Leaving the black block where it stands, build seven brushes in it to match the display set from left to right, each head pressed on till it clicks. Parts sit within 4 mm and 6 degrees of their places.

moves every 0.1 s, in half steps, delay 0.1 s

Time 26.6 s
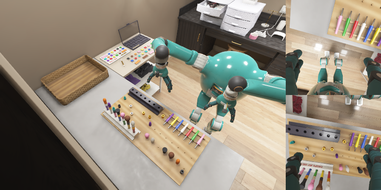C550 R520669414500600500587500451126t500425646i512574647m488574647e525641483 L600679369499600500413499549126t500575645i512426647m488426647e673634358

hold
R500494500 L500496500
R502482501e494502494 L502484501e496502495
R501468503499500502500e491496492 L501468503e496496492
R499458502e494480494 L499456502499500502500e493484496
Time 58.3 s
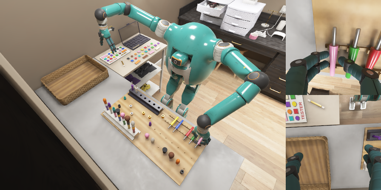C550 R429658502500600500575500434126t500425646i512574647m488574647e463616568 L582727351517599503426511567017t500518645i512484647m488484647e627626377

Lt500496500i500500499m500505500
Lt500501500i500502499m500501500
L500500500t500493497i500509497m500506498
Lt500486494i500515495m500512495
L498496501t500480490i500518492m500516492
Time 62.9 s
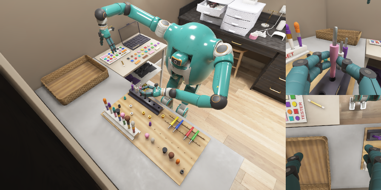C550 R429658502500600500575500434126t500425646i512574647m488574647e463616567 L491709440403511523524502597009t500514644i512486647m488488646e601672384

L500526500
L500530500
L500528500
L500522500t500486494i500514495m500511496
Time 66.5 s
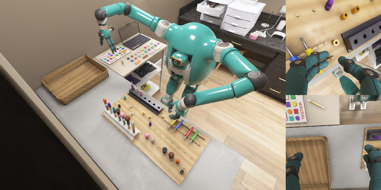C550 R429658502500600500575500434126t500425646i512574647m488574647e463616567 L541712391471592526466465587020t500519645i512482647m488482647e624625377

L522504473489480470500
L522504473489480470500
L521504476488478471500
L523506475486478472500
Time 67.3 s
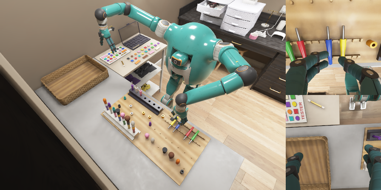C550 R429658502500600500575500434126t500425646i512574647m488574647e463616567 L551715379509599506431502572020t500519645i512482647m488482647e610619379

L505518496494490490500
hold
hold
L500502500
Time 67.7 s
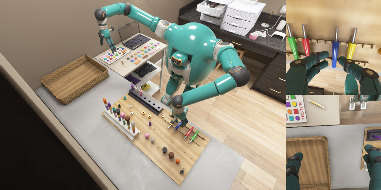C550 R429658502500600500575500434126t500425646i512574647m488574647e463616567 L553719378518598502426512566020t500519645i512482647m488482647e605621380

L501520502
L501540504
L501542504
L500530500t500496500i500505500m500505500
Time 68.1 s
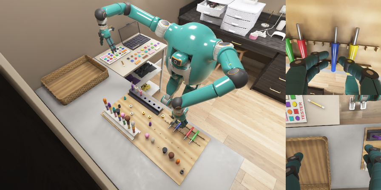C550 R429658502500600500575500434126t500425646i512574647m488574647e463616567 L553723378518598502426512566020t500519645i512482647m488482647e604623379

L500516500t500495500
Lt500495500i500506500m500506500
L500502500t500499500i500501500m500506500
Lm500503500
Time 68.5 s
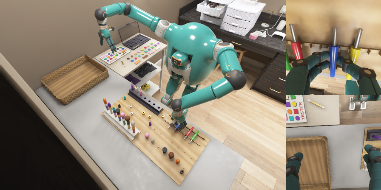C550 R429658502500600500575500434126t500425646i512574647m488574647e463616568 L553728378517598502426512566013t500515646i512485648m488487647e603626379

Lt500491497i500508497m500506498
Lt500483492i500514494m500511494
L498496501500500503500t500477489i500518492m500516492
L497476503504502507500t500479489
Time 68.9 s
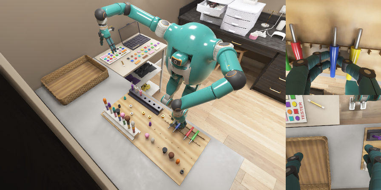C550 R429658502500600500575500434126t500425646i512574647m488574647e463616567 L553728378517598502426511566010t500515646i512486647m488488647e603626379

L494456505509504511500
L491458511515508517500
L486470515520510525500t500480490
L485480516521512530500
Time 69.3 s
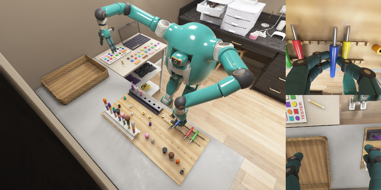C550 R429658502500600500575500434126t500425646i512574647m488574647e463616568 L551721380509599508428501569009t500514645i512486647m488488646e609623378

L483484517519512531500
L480486520516514531500
L479486521515514532500e538510498
L480488523513514533500
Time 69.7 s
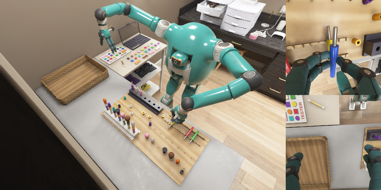C550 R429658502500600500575500434126t500425646i512574647m488574647e463616567 L546716385485596524440472575009t500514645i512486647m488488646e620626377

L477488523511516533500
L477492525509516532500
L476492527508514533500
L474492525505514536500
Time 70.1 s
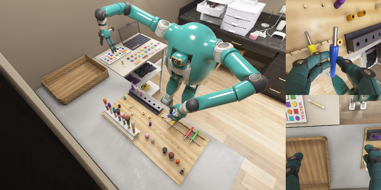C550 R429658502500600500575500434126t500425646i512574647m488574647e463616568 L541714390466588534458453578009t500514645i512486647m488488646e627629377

L473490527503514537500
L471492531502512536500
L470492532500510537500
L468492533498510537500
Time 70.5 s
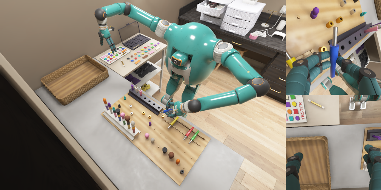C550 R429658502500600500575500434126t500425646i512574647m488574647e463616568 L534711397447575540481444580009t500514645i512486647m488488646e632636377

L468492533496510535500
L465492536495506537500
L463492540493504538500
L460492543493502538500
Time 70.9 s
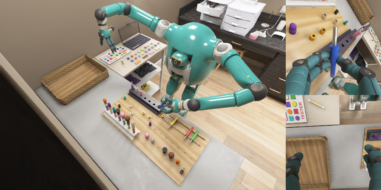C550 R429658502500600500575500434126t500425646i512574647m488574647e463616568 L526709405431559541501444583009t500514645i512486647m488488646e635644377

L459490544492500536500
L456490547491498538500
L454490548488496537500
L454490548485498534500
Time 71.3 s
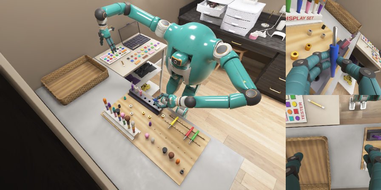C550 R429658502500600500575500434126t500425646i512574647m488574647e463616568 L516706415416540538516452586009t500514645i512486647m488488646e634654377

L455490545480500531500e452520497
L458494543477500528500e445512498
L462496539474500528500
L464496537473498527500
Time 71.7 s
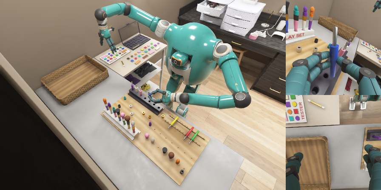C550 R429658502500600500575500434126t500425646i512574647m488574647e463616567 L507704424409525532525472593009t500514645i512486647m488488646e624660377

L465504536473496524500
L470512529473494521500
L482524521476494518500
L492518512485496510500
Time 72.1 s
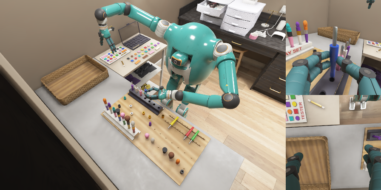C550 R429658502500600500575500434126t500425646i512574647m488574647e463616567 L500706431404514525525496597009t500514645i512486647m488488646e612663379

hold
hold
hold
L500508500
L497516500500500497500
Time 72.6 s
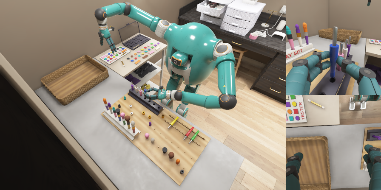C550 R429658502500600500575500434126t500425646i512574647m488574647e463616567 L499707432404512523524501597009t500514645i512486647m488488646e610667380

L498520501
L500520500
L502526499
L500530500
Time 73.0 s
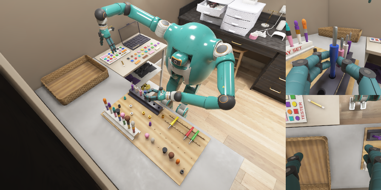C550 R429658502500600500575500434126t500425646i512574647m488574647e463616567 L499711432404513523524500597009t500514645i512486647m488488646e609669381

L500528500
L500522500t500485493i500513495m500512495
L500512500t500495498i500505498m500504498
L500506500t500501500i500499500m500499500
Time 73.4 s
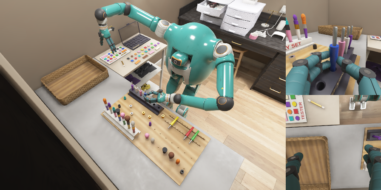C550 R429658502500600500575500434126t500425646i512574647m488574647e463616567 L499717432404513523524500597010t500514645i512486647m488488646e610674382

Lt500502500i500498500m500498500
Lt500503500i500497500m500497500
Lt500503500i500496500m500496500
Lt500504500i500496500m500494500
